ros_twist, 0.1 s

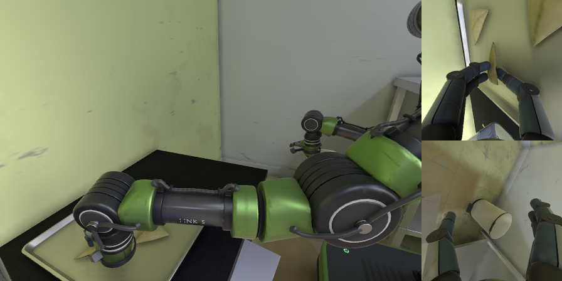R 366 -342 541, 26 -59 -76, 50 -59 63, 126, tips 0 -75 146, 12 74 147, -12 74 147. L 779 411 609, 78 -17 -60, -59 12 -80, 8, tips 0 13 146, 12 -10 148, -12 -13 148. Camera 386 593 1003, 41 -83 -39, -91 -42 -4

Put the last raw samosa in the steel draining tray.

right_twist: {linear: {x: 0.000, y: 0.000, z: 0.000}, angular: {x: 0.00, y: 0.00, z: 0.00}}
right_gripper: {position: 0.126}
right_thumb: {thumb_x: 0.000, thumb_y: 0.000, thumb_z: 0.000}
right_index: {index_x: 0.000, index_y: 0.000, index_z: 0.000}
right_middle: {middle_x: 0.000, middle_y: 0.000, middle_z: 0.000}
left_twist: {linear: {x: 0.001, y: -0.002, z: 0.018}, angular: {x: 0.03, y: 0.02, z: 0.00}}
left_gripper: {position: 0.023}
left_thumb: {thumb_x: 0.000, thumb_y: 0.023, thumb_z: -0.001}
left_index: {index_x: 0.000, index_y: -0.024, index_z: -0.002}
left_middle: {middle_x: 0.000, middle_y: -0.024, middle_z: -0.002}
